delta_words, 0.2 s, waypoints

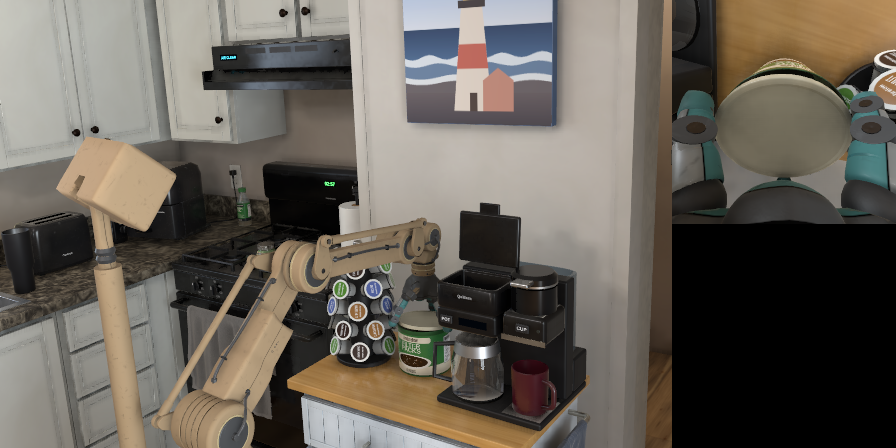R 181 725 1831, -2 100 -2, -59 1 81, 133, tips 0 -84 118, 70 40 119, -73 42 117. Camera 1737, -2 25 97, 100 6 0

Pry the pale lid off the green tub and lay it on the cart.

R right 2 up 2 away 2 tipnear 1 tipleft 1 close 5t500511502i495497501m509495503
